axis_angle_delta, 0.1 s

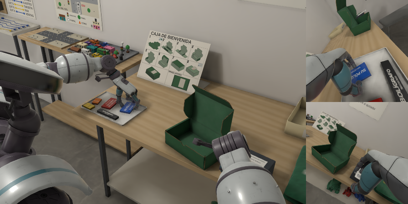R 710 -209 166, 16 19 -97, 93 30 22, 49, tips 21 23 153, 29 93 155, 5 93 155. L 781 493 15, 1 -1 -100, -51 86 -1, 32, tips 22 -23 143, 22 -96 146, 9 -55 80. Base. Camera 8 -675 898, 53 66 -52, 77 -63 -1

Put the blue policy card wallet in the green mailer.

right position: 0.1 0.1 -0.1; rotation: -0.57 0.82 -0.06 0.1; gripper: 4.9; thumb: 0.0 0.0 0.0; index: 0.0 0.0 0.0; middle: 0.0 0.0 0.0
left position: -0.2 0.2 0.5; rotation: 0.65 0.73 -0.21 0.9; gripper: 1.7; thumb: 0.1 -0.8 -0.2; index: 0.1 1.0 -0.1; middle: 0.0 -0.1 -0.1
base: 0.0 0.0 0.0
